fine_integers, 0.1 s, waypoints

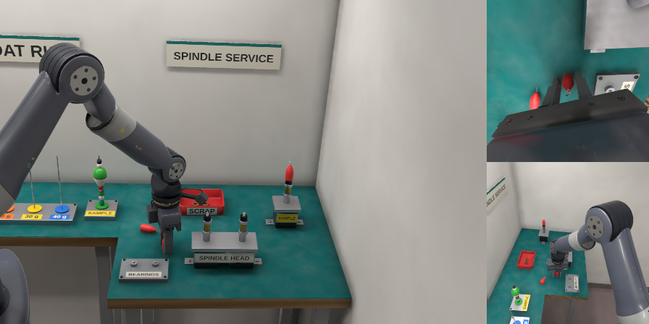R 506 157 15, -1 0 -100, -5 -100 0, 30. Base. Camera 186 -1042 921, 34 81 -48, 93 -36 6
50556,15671,1519,31394,-781,-114,2995,0,0,0

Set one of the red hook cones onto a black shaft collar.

50540,15624,1535,31420,-705,-95,0,56,18,11
